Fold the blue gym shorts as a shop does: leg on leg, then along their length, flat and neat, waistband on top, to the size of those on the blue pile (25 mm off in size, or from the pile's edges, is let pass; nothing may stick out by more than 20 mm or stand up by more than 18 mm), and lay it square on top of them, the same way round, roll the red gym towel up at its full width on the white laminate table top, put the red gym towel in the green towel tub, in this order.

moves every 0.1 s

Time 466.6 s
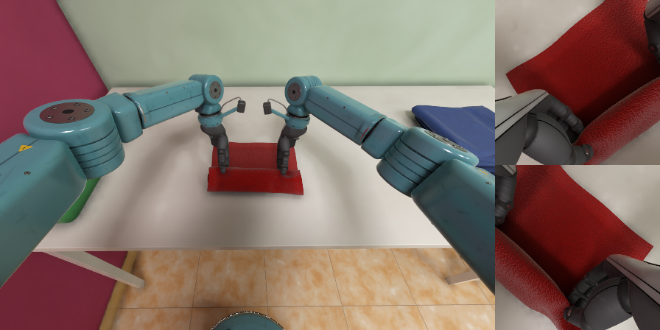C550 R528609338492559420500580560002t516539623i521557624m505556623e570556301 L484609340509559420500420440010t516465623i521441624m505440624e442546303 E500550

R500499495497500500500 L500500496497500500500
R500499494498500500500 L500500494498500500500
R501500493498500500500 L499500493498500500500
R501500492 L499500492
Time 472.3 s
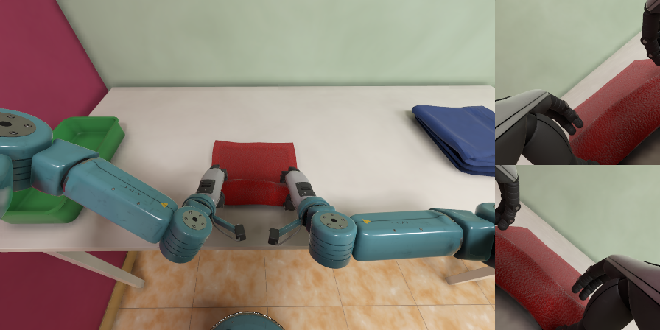C550 R528611322491591539500460592051t515513625i521579625m504579625e606573277 L484610323509591540500540408051t515487625i521421625m504421625e416546298 E500550

R500495497t500501500 L500495496t500499500
R500498496 L499498495e502496501
R500499493 L500499492
R500500490501500500500e500500500 L500499490
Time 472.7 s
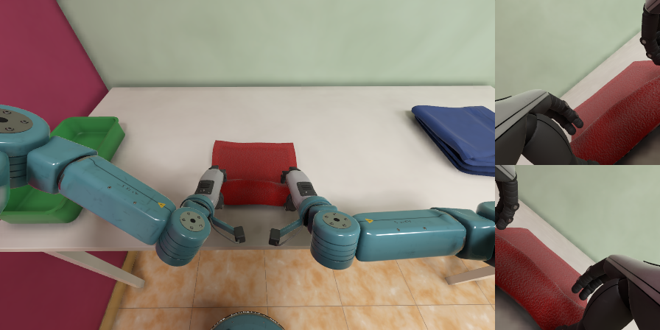C550 R528609320491592538499461592051t516514624i521579625m504579625e606573277 L484609321509592539501539408051t515486625i521421625m504421625e417545298 E500550

R500501489 L500500490501500500500
R500501491502500500500 L500501491502500500500
R500503493504500500500 L500503493504500501500
R501505495506500500500 L500505495506500501500
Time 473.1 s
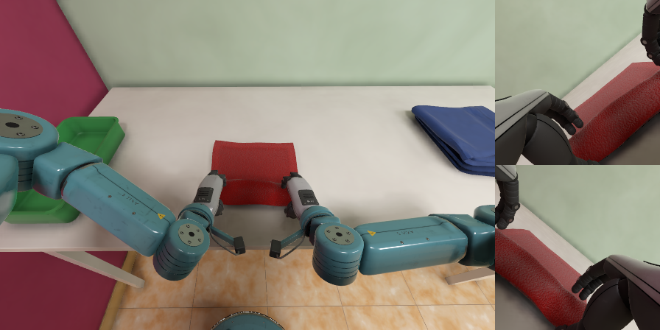C550 R528610316491590542499458591050t516514625i521579625m504579625e606574277 L484610317508590542500542409050t515486625i521421625m504421625e418548299 E500550

R500507497507500500500 L500508497507500500500
R500509497507500500500 L500509497507500500500e505517498
R500506498 L500506498
L500503499
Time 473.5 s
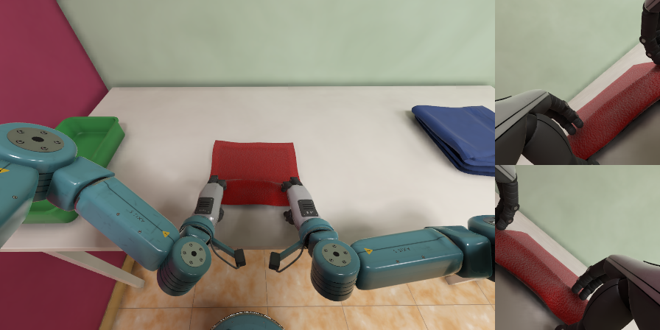C550 R528612315491586549499450587049t516515624i521579625m504579625e606577274 L484612316508587550500550413050t515486625i521421625m504421625e420553298 E500550

hold
hold
R500503503496500499500t499500500i500499500 L500502503496500499500t500499500i500501500
R500504505492500499500t500505500i500497500m500498500 L500504506492500499500t501495500i500503500m500502500
